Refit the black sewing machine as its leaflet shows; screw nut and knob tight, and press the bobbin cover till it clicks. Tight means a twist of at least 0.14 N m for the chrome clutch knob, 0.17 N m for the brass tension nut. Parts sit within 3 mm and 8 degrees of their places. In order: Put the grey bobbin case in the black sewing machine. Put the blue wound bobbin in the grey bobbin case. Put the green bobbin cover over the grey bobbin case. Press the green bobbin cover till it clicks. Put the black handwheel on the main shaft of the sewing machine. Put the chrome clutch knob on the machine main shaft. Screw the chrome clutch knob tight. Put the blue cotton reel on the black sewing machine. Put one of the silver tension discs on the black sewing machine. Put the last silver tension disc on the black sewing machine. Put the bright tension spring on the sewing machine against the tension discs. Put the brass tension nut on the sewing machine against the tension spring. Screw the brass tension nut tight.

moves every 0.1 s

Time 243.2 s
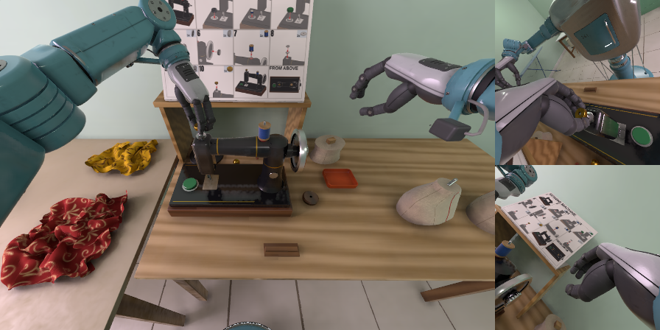C546 R561544338482581555475442577022t515528624i523565626m507565625e634533250 L471564347499600500425500566016t516469624i524437625m506438625e432528302 E500546

L498501499t500498500i500501500m500501500
L499501499499499500500t500501500i500499500m500499500
L499501499499495500500t500501500i500498500m500499500
L499501500500479500500t500502500i500498500m500498500e468498493
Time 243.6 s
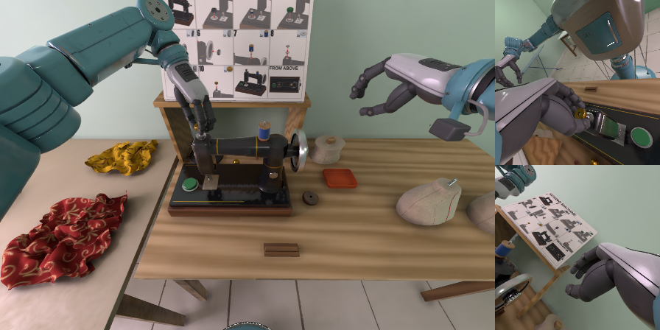C546 R561544338482581555475442577022t515528624i523565626m507565625e634533250 L471564347499600500421500561020t516471624i524436626m506436626e430528302 E500546

L499501501500462500500t500502500i500497500m500498500
L498500500500451500500t500506500i500493500m500492500
L499500500500448500500t499505500i500493499m500492499e446493476
L500499500500447499500t499504500i500496500
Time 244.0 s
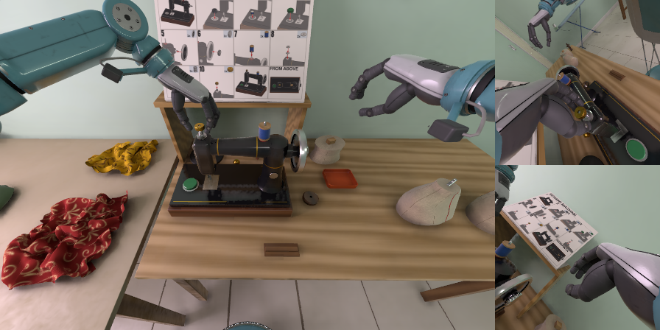C546 R561544338482582555475442577022t515528624i523565626m507565625e634533250 L471564347498600500400498497033t516476624i524429625m506428625e409527295 E500546

L500499500500448499500i500499500m500498500
L500499500501449499500m500501500
L500500500501451499500e486474481
L500500500501453499500m500501500
